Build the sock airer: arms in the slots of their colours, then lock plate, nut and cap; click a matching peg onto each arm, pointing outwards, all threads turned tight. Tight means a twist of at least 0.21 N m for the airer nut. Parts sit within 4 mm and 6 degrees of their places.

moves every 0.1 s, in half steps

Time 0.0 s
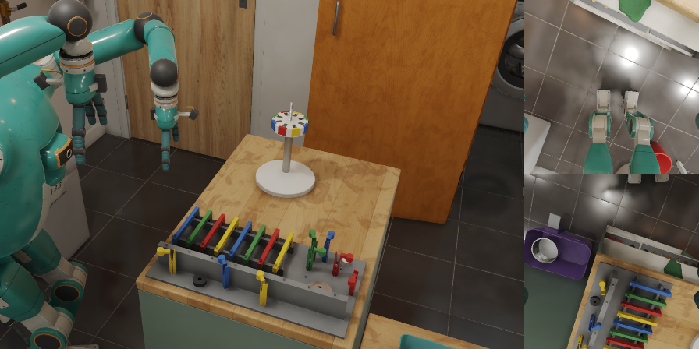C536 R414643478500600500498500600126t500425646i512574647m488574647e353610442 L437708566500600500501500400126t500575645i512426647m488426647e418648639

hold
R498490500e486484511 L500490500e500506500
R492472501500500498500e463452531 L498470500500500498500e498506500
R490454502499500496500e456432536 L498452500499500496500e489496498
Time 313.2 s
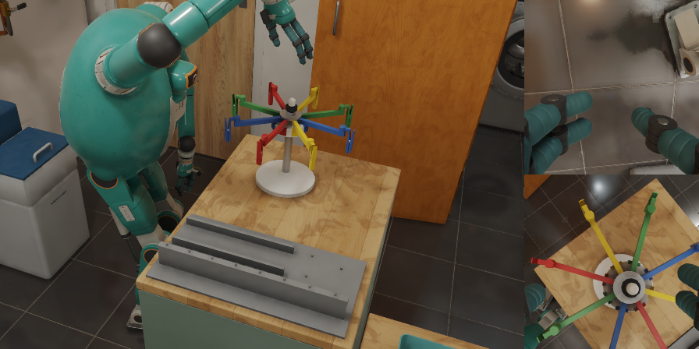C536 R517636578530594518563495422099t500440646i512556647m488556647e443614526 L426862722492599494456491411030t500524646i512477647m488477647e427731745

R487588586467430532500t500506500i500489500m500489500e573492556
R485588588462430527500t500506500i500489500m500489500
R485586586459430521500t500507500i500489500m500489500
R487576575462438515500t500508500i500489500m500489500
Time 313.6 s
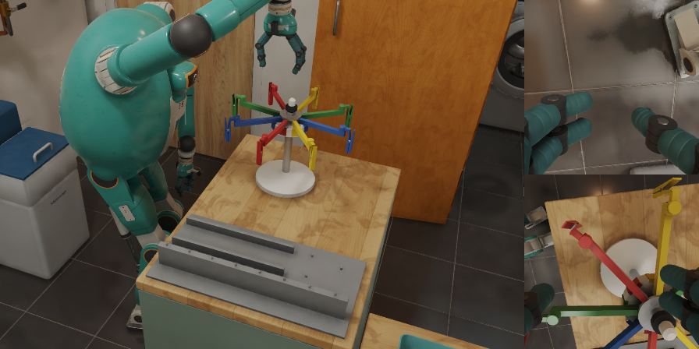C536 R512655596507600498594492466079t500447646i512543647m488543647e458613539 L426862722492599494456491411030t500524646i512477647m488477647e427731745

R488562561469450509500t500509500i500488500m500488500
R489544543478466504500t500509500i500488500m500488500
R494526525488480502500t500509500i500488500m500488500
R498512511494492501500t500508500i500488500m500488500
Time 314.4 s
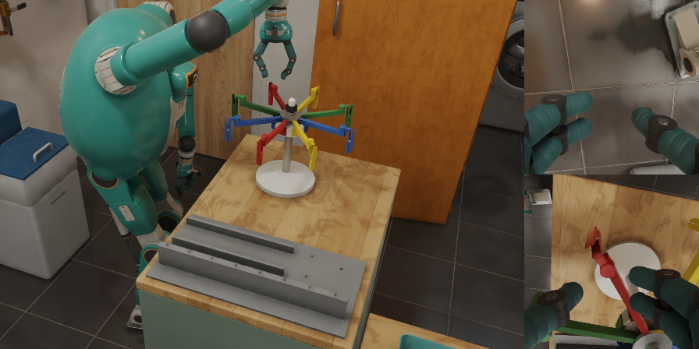C536 R510663604506599485599492489033t500471646i512521647m488521647e466614549 L426862722492599494456491411030t500524646i512477647m488477647e427731745

Rt500504499i500497499m500497499
Rt500513496i500488497m500488497
Rt500505500i500499500m500499500
Rt500503501i500501501
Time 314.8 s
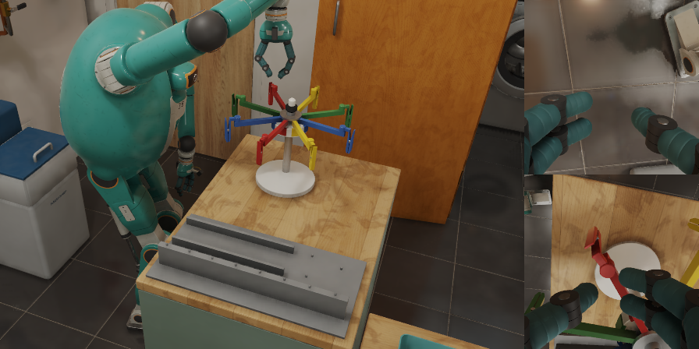C536 R510663604506599485599492489016t500481644i512514645m488515645e466614549 L426862722492599494456491411030t500524646i512477647m488477647e427731745

Rt500499501i500502501m500502501
R498508500502498498500t500511496i500492497m500492497e495496497
R498522502t500501500i500501500m500501500
R496534503502498498500i500503501m500503501
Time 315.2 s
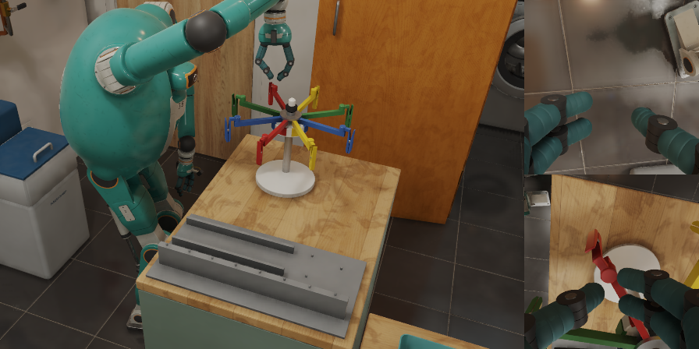C536 R510666604507599486599491490011t500485644i512514645m488514645e466614549 L426862722492599494456491411030t500524646i512477647m488477647e427731745

R498540502502498498500
R500532500t500502501i500497501m500498501
R500522500i500496500
R500512500t500504500i500495500
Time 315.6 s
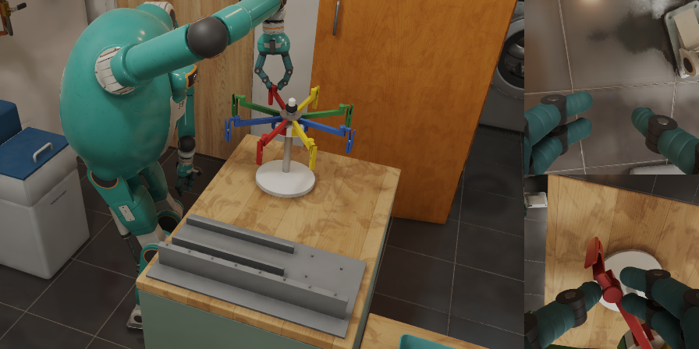C536 R510672604508599487599490490012t500484645i512514646m488514646e467617547 L426862722492599494456491411030t500524646i512477647m488477647e427731745

Rt500504500i500495500m500495500
Rt500499500i500495500m500500501
Rt500499500i500495500
Ri500495500m500501500
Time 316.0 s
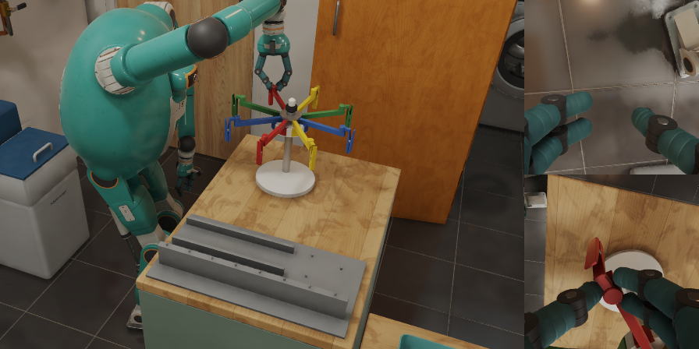C536 R510672604508599487599490490010t500484645i512509647m488514647e467617547 L426862722492599494456491411030t500524646i512477647m488477647e427731745

Ri500495500m500500499
Rt500506498i500496498m500493498
Rt500517493i500490494m500485494
hold
